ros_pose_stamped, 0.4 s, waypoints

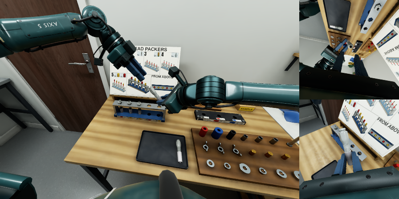R 467 12 204, 53 56 -64, 83 -49 25, 17. L 479 93 308, 0 -64 -77, 100 -1 0, 29. Base. Head 8 39. Camera 114 12 492, 77 11 -63, 14 -99 0
right_pose: {position: {x: 0.4672, y: 0.0125, z: 0.2041}, orientation: {x: -0.759, y: -0.494, z: -0.412, w: 0.101}}
right_gripper: {position: 0.0168}
left_pose: {position: {x: 0.4791, y: 0.0933, z: 0.3077}, orientation: {x: 0.667, y: 0.662, z: -0.242, w: 0.243}}
left_gripper: {position: 0.0294}
base: {forward: 0.0000, left: 0.0000, turn_left: 0.000}
head: {pan: 0.142, tilt: 0.680}

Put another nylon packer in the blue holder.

right_pose: {position: {x: 0.4823, y: 0.0194, z: 0.2202}, orientation: {x: -0.697, y: -0.545, z: -0.452, w: 0.114}}
right_gripper: {position: 0.0108}
left_pose: {position: {x: 0.4792, y: 0.0938, z: 0.3068}, orientation: {x: 0.667, y: 0.662, z: -0.242, w: 0.242}}
base: {forward: -0.0002, left: 0.0001, turn_left: 0.000}
